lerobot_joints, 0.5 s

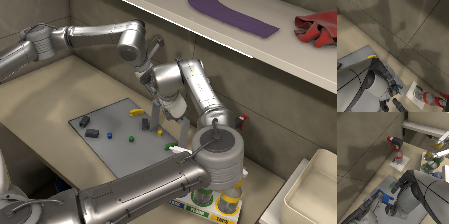R joints 95 40 -80 83 -95 66 -36, 684 55 251, 18 74 -65, 41 -65 -64, 22, tips 14 24 134, 16 77 135, 7 47 81, -10 43 72. L joints 74 49 -51 88 -111 82 -46, 717 84 261, 28 -71 -65, -40 -70 59, 0, tips 17 -40 134, 17 -62 136, 7 -47 72, -11 -45 64. Torso joints 714. Base. Camera 29 -606 976, 55 55 -63, 76 -65 10
{"right_j1.pos": 94.9, "right_j2.pos": 39.8, "right_j3.pos": -79.8, "right_j4.pos": 83.1, "right_j5.pos": -94.8, "right_j6.pos": 66.2, "right_j7.pos": -35.6, "right_grip.pos": 21, "right_thumb_x.pos": 14.3, "right_thumb_y.pos": 24.2, "right_thumb_z.pos": 133.8, "right_index_x.pos": 15.9, "right_index_y.pos": 77.3, "right_index_z.pos": 135.2, "right_middle_x.pos": 7.2, "right_middle_y.pos": 46.9, "right_middle_z.pos": 80.6, "right_ring_x.pos": -10.5, "right_ring_y.pos": 43.4, "right_ring_z.pos": 71.6, "left_j1.pos": 74.4, "left_j2.pos": 48.8, "left_j3.pos": -51.1, "left_j4.pos": 88.3, "left_j5.pos": -111.0, "left_j6.pos": 81.6, "left_j7.pos": -46.0, "left_grip.pos": 0, "left_thumb_x.pos": 16.7, "left_thumb_y.pos": -39.6, "left_thumb_z.pos": 134.2, "left_index_x.pos": 17.0, "left_index_y.pos": -62.0, "left_index_z.pos": 136.0, "left_middle_x.pos": 7.1, "left_middle_y.pos": -47.2, "left_middle_z.pos": 71.5, "left_ring_x.pos": -10.9, "left_ring_y.pos": -45.1, "left_ring_z.pos": 63.7, "t1.pos": 713.9, "forward.pos": 0.0, "left.pos": 0.0, "turn_left.pos": 0.0}

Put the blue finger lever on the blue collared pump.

{"right_j1.pos": 94.9, "right_j2.pos": 37.7, "right_j3.pos": -80.3, "right_j4.pos": 81.4, "right_j5.pos": -95.4, "right_j6.pos": 66.2, "right_j7.pos": -34.8, "right_grip.pos": 21, "right_thumb_x.pos": 13.9, "right_thumb_y.pos": 24.1, "right_thumb_z.pos": 133.8, "right_index_x.pos": 15.7, "right_index_y.pos": 77.5, "right_index_z.pos": 135.3, "right_middle_x.pos": 7.0, "right_middle_y.pos": 47.0, "right_middle_z.pos": 80.5, "right_ring_x.pos": -10.6, "right_ring_y.pos": 43.5, "right_ring_z.pos": 71.4, "left_j1.pos": 74.4, "left_j2.pos": 48.9, "left_j3.pos": -51.1, "left_j4.pos": 88.4, "left_j5.pos": -111.0, "left_j6.pos": 81.7, "left_j7.pos": -46.0, "left_grip.pos": 0, "left_thumb_x.pos": 17.3, "left_thumb_y.pos": -44.5, "left_thumb_z.pos": 132.9, "left_index_x.pos": 17.9, "left_index_y.pos": -55.9, "left_index_z.pos": 134.3, "left_middle_x.pos": 7.1, "left_middle_y.pos": -47.2, "left_middle_z.pos": 71.6, "left_ring_x.pos": -10.9, "left_ring_y.pos": -45.1, "left_ring_z.pos": 63.8, "t1.pos": 713.9, "forward.pos": -0.1, "left.pos": 0.0, "turn_left.pos": 0.0}
